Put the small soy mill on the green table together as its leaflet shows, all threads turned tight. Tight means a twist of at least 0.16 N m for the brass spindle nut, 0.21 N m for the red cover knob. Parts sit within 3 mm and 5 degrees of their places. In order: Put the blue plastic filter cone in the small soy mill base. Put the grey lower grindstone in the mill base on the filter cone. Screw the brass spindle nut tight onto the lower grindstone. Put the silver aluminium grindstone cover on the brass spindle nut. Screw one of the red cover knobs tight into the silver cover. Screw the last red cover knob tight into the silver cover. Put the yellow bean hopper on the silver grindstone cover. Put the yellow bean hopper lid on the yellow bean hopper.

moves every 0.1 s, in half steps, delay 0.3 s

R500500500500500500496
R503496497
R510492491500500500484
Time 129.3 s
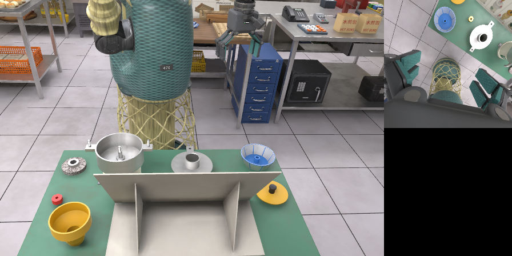C534 R542590490500600500406500467112e430495513

R521518479
R531564465500500500485
R538598459e558538457
R540606459500500500486e561544454
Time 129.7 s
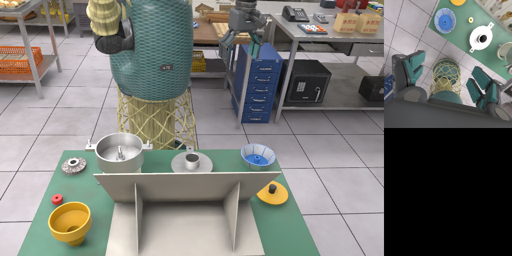C534 R544590487501600500406501467096e433496512

R536606460e562546456
R536606462500500500486e560550458
R536608462e561554460
R536610462497500499487e562556462
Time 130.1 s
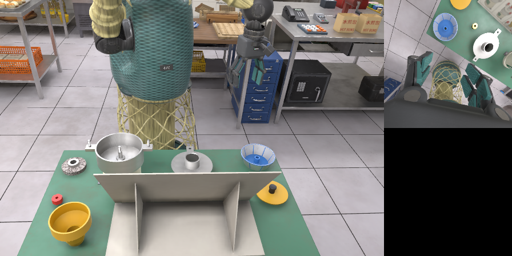C534 R552612478500600501406500467073e446505502

R536608462e560558463
R534608462497500499489e560564463
R533604465499500498500
R532600467
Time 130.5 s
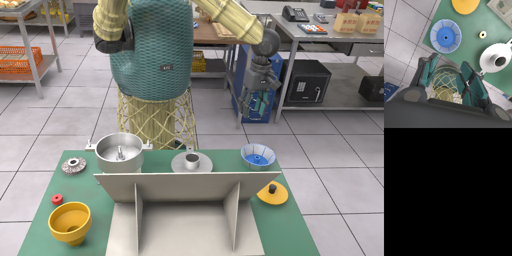C534 R560635470499600500406500467050e459517494

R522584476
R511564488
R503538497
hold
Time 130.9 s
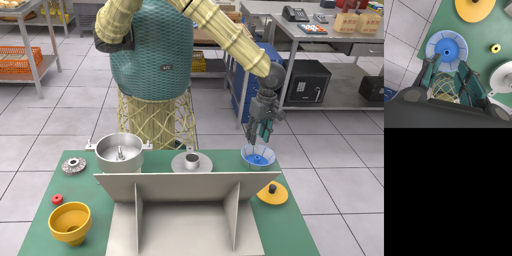C534 R566656463500600501406500467041e470531487

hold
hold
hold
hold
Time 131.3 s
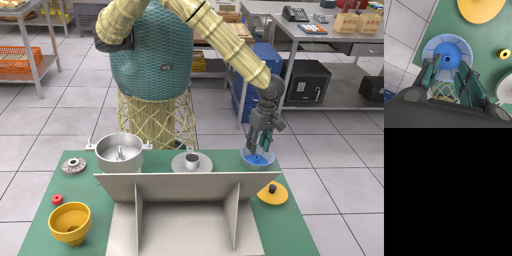C534 R567661462500600500406500467041e473533487

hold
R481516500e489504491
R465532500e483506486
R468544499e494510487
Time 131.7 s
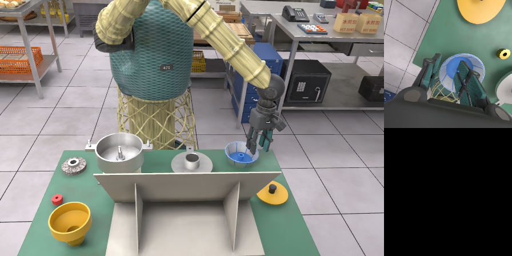C534 R567661462500600500406500467041e473533487

R483546499e507516489
R492544502e512520492
R494546502501500502490
R496548501501500502490
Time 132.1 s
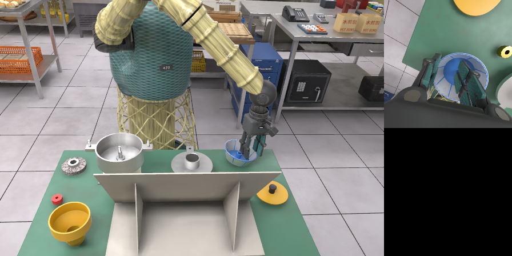C534 R561667462501600500406501467042e470534484

R494548502499500503490
R492546502497498505490
R492546502497498505490
R496540501499500503490
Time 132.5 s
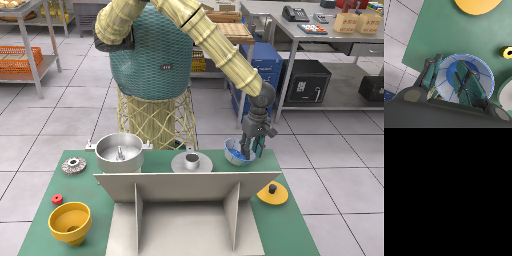C534 R562668462502600501406502467036e470535483

R502502499498500501473
hold
hold
R500500500
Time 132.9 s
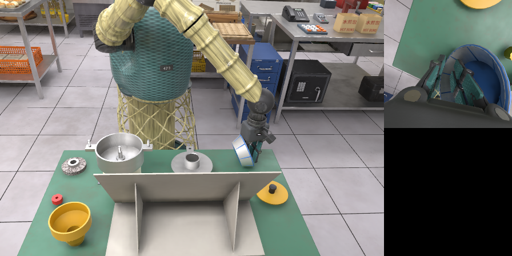C534 R560673462500600500406500467010e472538483

hold
hold
hold
hold
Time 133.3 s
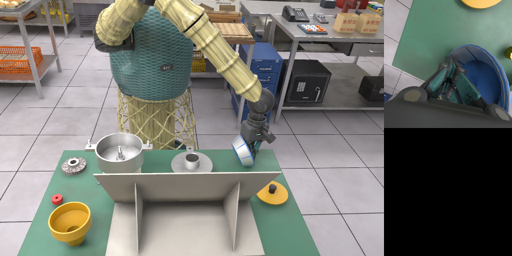C534 R561673462500600500406500467000e473537484

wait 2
R497492499
R495486497
R491484499
R489486499
R489486497
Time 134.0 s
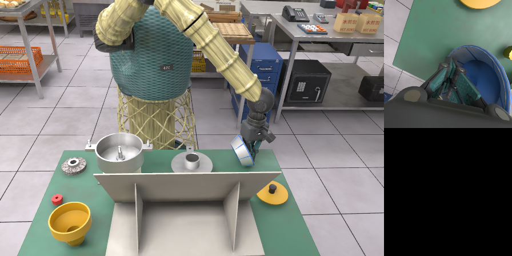C534 R560672462500600500406500467000e472536484

R488486495
R486486496
R484486496
R482488495
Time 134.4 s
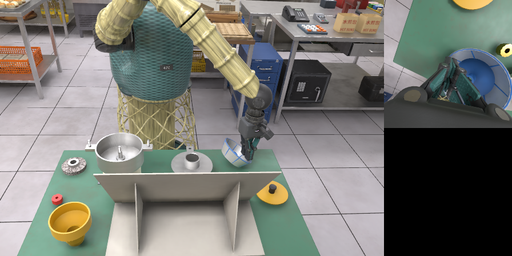C534 R558669461500600500406500467000e469534484

R482488495
R479486494
R477482493500500500510
R474482491500500500509e471490494
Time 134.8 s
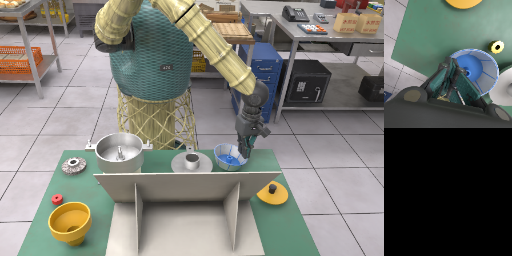C534 R554666460500600500406500467000e465531484

R475484493500500500519
R477490493
R479492494501500502522
R482494495
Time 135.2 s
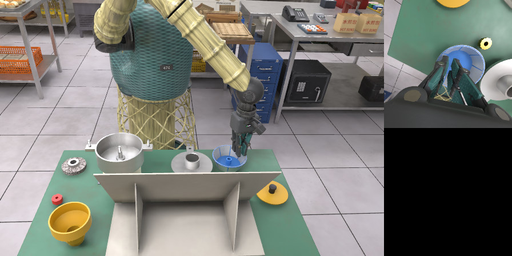C534 R549662459500600500406500467008e459528484

R481496493500500500511
R481496493
R484496495
R491498499
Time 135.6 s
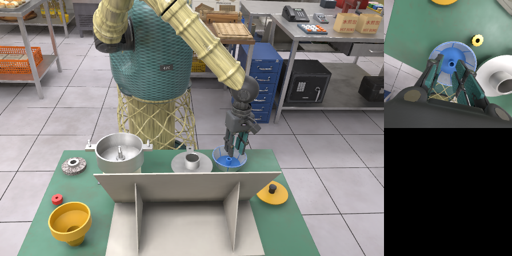C534 R544661457500600500406500467039e456527483

hold
hold
R499522504
R498542507e514520490
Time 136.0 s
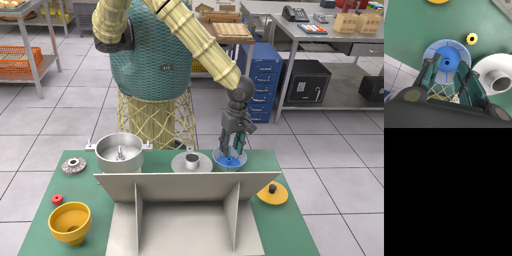C534 R542661457500600500406500467040e454526483

R497550505e517524486
R498544501e517522488
R499534503
R501524502
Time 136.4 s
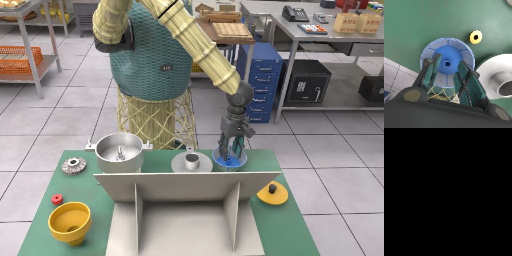C534 R542668457500600500406500467040e457529482

R502512499
hold
hold
R500500500500500500460
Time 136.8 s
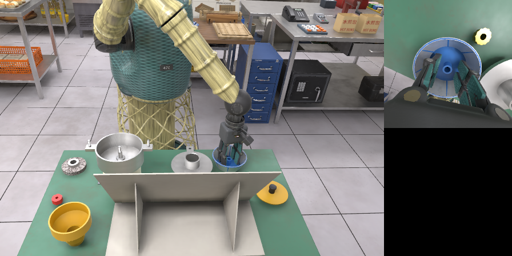C534 R542674457500600500406500467040e459532480

R500500500
hold
hold
hold
hold
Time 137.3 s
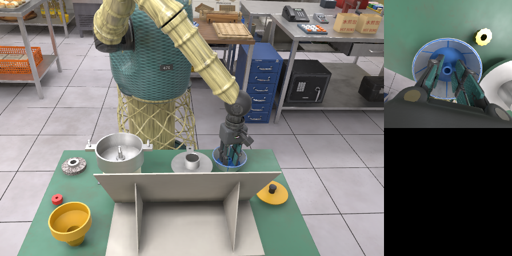C534 R542674457500600500406500467016e459532480

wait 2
R498466501
R491432499
R470406490e438452515
R449398484e416450513
